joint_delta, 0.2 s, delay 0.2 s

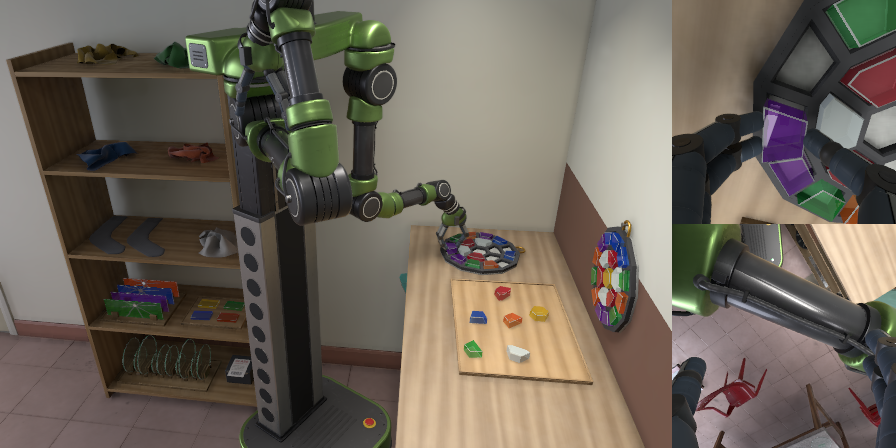R joints 29 79 129 20 115 -14, 232 -344 1566, 0 0 -100, 100 0 0, 126, tips 0 -75 146, 12 74 147, -12 74 147. L joints 74 -10 97 24 -54 140, 217 569 851, 0 0 -100, 73 68 0, 30, tips 0 24 145, 12 -23 146, -12 -23 146. Torso joints 763. Base. Camera 981 -1061 1855, -56 69 -46, 78 62 -2

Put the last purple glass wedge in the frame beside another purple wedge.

L500502474508523487504t500503500i500498500m500498500 B500500500
